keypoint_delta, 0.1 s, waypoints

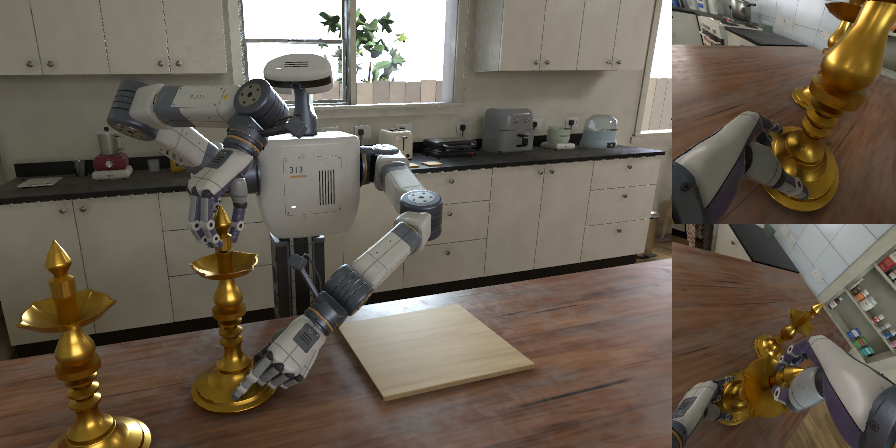R -181 229 706, 0 100 -1, -66 -1 -75, 19, tips 14 29 124, 24 63 124, 6 64 125, -10 43 56, -22 42 51. L -153 476 701, -72 68 13, 18 0 98, 64, tips 18 6 125, 16 -101 126, 6 -45 64, -10 -43 57, -22 -41 52. Base. Camera 505, 0 29 96, 100 2 0

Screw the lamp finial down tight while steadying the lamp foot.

R500502498504500503495501500t500498500i500502500m500502500r500499500l501499501 L497505500499501486504501515t497489502i499511503m500500500r500500501l501501502 B500499500
